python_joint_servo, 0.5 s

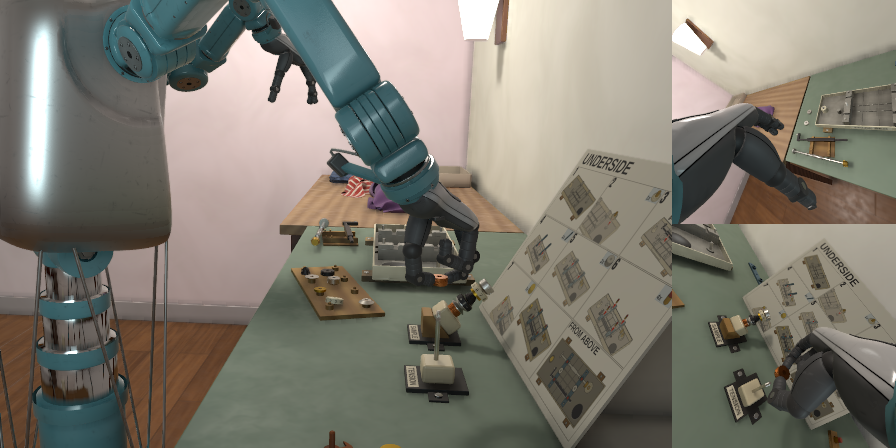R joints 32 116 -100 80 39 32 69, 160 -726 120, 0 0 -100, 95 -31 0, 7, tips 18 31 106, 18 61 108, 6 45 63. L joints 92 -8 -63 90 44 -115 77, 464 -91 347, 0 0 -100, -100 0 0, 96, tips 15 12 123, 21 -106 124, 4 -106 125. Torso joints 324. Base. Camera -416 -1132 332, 69 70 -19, 72 -70 2
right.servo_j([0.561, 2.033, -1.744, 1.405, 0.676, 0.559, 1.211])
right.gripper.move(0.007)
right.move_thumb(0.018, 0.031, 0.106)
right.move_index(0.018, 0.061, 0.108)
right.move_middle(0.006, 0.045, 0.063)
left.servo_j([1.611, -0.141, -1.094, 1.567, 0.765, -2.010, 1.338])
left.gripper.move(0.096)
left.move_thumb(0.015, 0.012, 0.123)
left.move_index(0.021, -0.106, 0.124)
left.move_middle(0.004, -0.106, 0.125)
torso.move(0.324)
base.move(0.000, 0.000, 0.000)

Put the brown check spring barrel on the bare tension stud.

right.servo_j([0.565, 2.020, -1.756, 1.379, 0.679, 0.571, 1.210])
right.gripper.move(0.000)
right.move_thumb(0.018, 0.035, 0.104)
right.move_index(0.019, 0.055, 0.106)
